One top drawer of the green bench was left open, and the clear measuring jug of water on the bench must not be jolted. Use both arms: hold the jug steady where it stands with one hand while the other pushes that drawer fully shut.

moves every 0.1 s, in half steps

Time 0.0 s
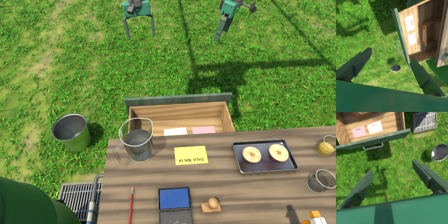C551 R467628463506599485401504487104e469609556 L556622454483599496448488415104e582595543

hold
B503498501
B510492504
B520485509
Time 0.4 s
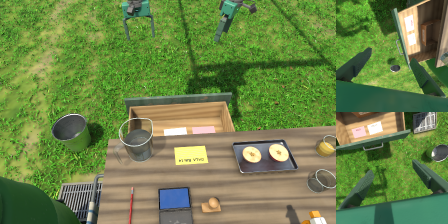C551 R466629460506599485401504487104e469609554 L556623453484599496449488415104e581595542

B530477514
B539471517
B546466520
B551462522
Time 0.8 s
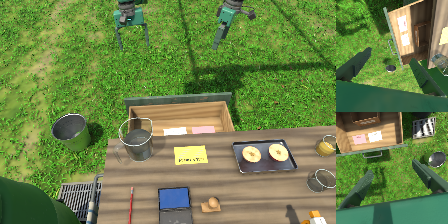C551 R461628442507599485402504482104e460609536 L551623439484599495453488413104e573595529

B554460523
B555459524
B553461523
B548464521
